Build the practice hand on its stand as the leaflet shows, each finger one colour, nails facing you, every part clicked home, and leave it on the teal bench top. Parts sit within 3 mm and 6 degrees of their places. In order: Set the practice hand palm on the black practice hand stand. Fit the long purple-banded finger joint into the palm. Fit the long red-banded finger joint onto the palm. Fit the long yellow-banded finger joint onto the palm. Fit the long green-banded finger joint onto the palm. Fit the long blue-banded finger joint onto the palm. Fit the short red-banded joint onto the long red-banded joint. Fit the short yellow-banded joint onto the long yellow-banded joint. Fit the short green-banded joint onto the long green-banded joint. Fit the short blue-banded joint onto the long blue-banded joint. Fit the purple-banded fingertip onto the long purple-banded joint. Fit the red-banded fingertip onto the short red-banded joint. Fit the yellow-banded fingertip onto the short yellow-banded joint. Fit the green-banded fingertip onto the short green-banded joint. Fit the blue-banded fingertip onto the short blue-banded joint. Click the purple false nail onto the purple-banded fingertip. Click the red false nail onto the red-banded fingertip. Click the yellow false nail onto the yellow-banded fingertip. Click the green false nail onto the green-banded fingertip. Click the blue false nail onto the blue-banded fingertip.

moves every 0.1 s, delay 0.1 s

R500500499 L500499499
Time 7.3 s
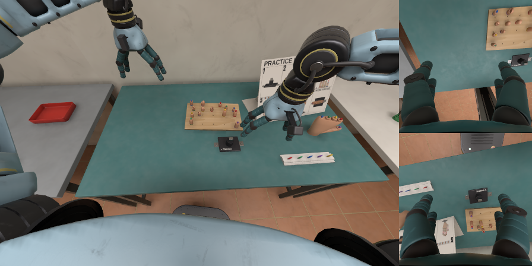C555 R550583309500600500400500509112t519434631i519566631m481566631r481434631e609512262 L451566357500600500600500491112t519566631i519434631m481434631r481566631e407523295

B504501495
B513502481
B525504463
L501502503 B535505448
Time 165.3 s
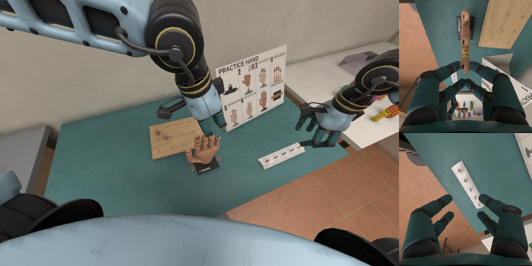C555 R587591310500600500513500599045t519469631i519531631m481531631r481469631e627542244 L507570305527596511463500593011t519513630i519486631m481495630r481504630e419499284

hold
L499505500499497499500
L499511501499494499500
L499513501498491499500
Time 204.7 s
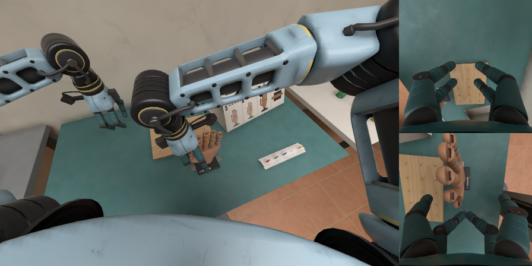C555 R494589294521598508538500407112t519434631i519566631m481508631r481493630e558518293 L428591324500600500478500598033t519524631i519475631m481476631r481524631e379543267

hold
R502500504497498498500
R503501509493496497500
R504502514490494496500
R505502514490494496500
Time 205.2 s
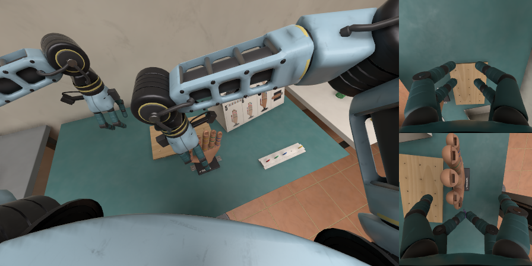C555 R495589295522597505539496408112t519434631i519566631m481508631r481493630e557519294 L428591324500600500478500598033t519524631i519475631m481476631r481524631e379543267

R504502510
R502502505497498499500
R501502501
R500502499
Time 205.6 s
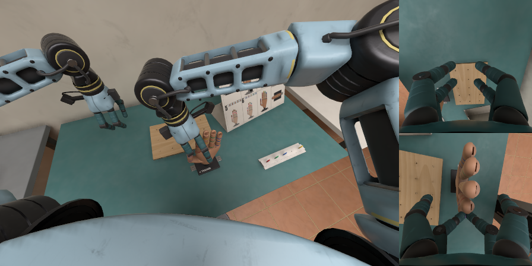C555 R496590299526597497544486411112t519434631i519566631m481508631r481493630e557522295 L428591324500600500478500598033t519524631i519475631m481476631r481524631e379543266

R501503499
R501504499501500500500
R501504499
R501503499
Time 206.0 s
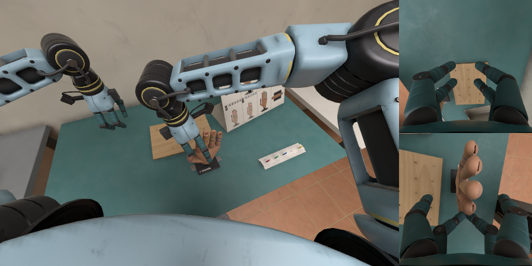C555 R496591300526597497544486411112t519434631i519566631m481508631r481493630e557523295 L428591324500600500478500598033t519524631i519475631m481476631r481524631e379543266

hold
hold
hold
Rm500508500r500492500
Rm500507499r500493499
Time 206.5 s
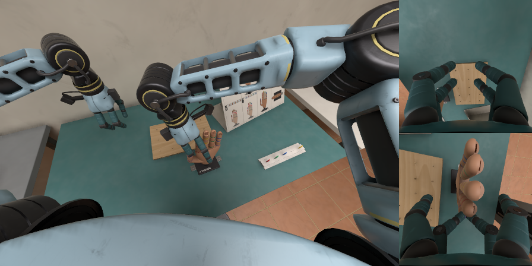C555 R496592300526597498544486411112t519434631i519566631m481508631r481493630e557523295 L428591324500600500478500598033t519524631i519475631m481476631r481524631e379543267

Rm500507499r500493499
Rm500507500r500493500
Rm500503501r500497501
Rm500501501
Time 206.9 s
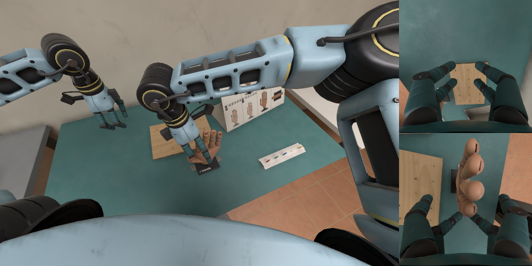C555 R496592300526597498544486411112t519434631i519566631m481515630r481486630e557523295 L428591324500600500478500598033t519524631i519475631m481476631r481524631e379543266

Rm500499501r500501501
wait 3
R501499497507504503500
R502499495513508506500e508485494
R502498495512507505500
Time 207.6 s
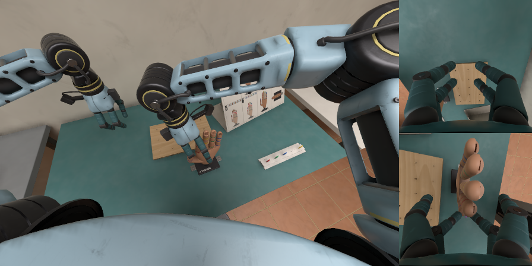C555 R496592300525597499543488411112t519434631i519566631m481516631r481485631e557523295 L428591324500600500478500598033t519524631i519475631m481476631r481524631e379543266

R502498496507504503500
hold
hold
R501500500
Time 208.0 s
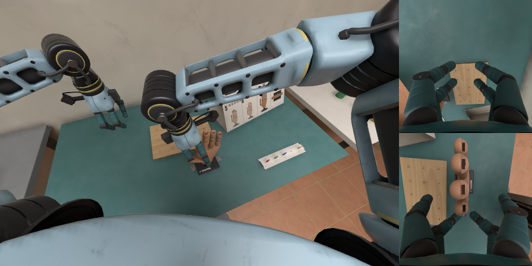C555 R496592299521597509537500407112t519434631i519566631m481516631r481485631e559519294 L428591324500600500478500598033t519524631i519475631m481476631r481524631e378543267

hold
hold
hold
R501501499
hold
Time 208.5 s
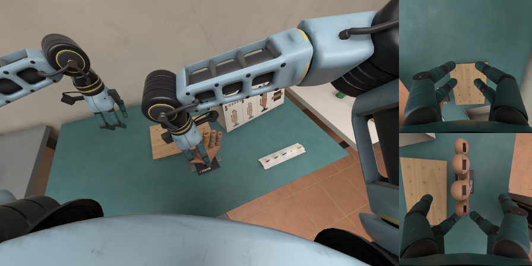C555 R496592299521597509537500407112t519434631i519566631m481516631r481485631e559519293 L428591324500600500478500598033t519524631i519475631m481476631r481524631e379543267

hold
hold
R501499498
R501498498
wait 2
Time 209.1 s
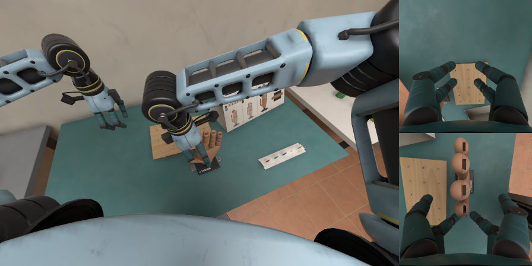C555 R496592299521597509537500407112t519434631i519566631m481516631r481485631e559519293 L428591324500600500478500598033t519524631i519475631m481476631r481524631e379543266

hold
Rm500492500r500509499
Rm500483493r500516493
Rm500483493r500516493
Rm500486493r500514493
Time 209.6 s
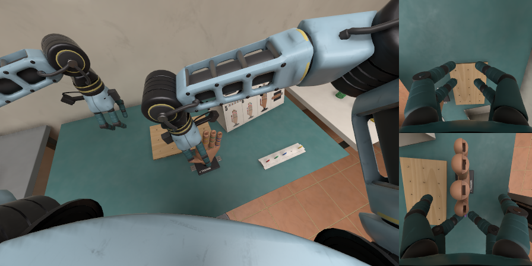C555 R496592299521597509537500407112t519434631i519566631m481509630r481492629e559519293 L428591324500600500478500598033t519524631i519475631m481476631r481524631e379543266

Rm500484491r500516491
hold
hold
Rr500515492
